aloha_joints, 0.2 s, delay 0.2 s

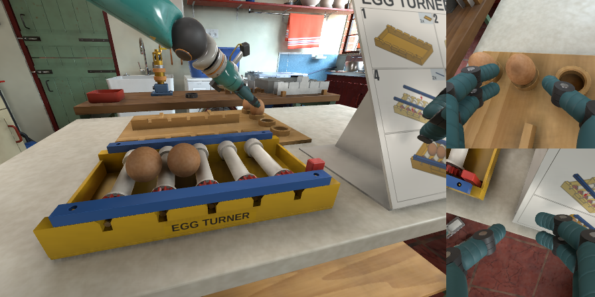R joints 102 70 -70 135 -103 73 -57, 428 -99 122, 32 23 -92, 83 -54 16, 32, tips 0 -25 145, 12 24 147, -12 24 146. L joints 109 63 -107 89 -147 17 -35, 721 168 79, 75 -35 -56, -60 -72 -34, 46, tips 0 32 146, 12 -31 147, -12 -31 146. Torso joints 425. Base. Head 22 25. Camera 188 35 171, 84 34 -42, 38 -93 0
[1.903, 1.093, -1.866, 1.545, -2.571, 0.295, -0.615, 0.36, 0.000, 0.032, 0.146, 0.012, -0.031, 0.147, -0.012, -0.031, 0.146, 1.772, 1.218, -1.216, 2.351, -1.793, 1.283, -1.003, 0.25, 0.000, -0.025, 0.145, 0.012, 0.024, 0.147, -0.012, 0.024, 0.146, 0.425, 0.000, 0.000, 0.000, 0.384, 0.435]

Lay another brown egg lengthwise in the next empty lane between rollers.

[1.860, 1.094, -1.812, 1.525, -2.548, 0.291, -0.673, 0.36, 0.000, 0.032, 0.146, 0.012, -0.030, 0.147, -0.012, -0.031, 0.146, 1.774, 1.219, -1.214, 2.351, -1.791, 1.284, -1.004, 0.25, 0.000, -0.025, 0.145, 0.012, 0.023, 0.146, -0.012, 0.024, 0.147, 0.424, 0.000, 0.000, 0.000, 0.384, 0.435]
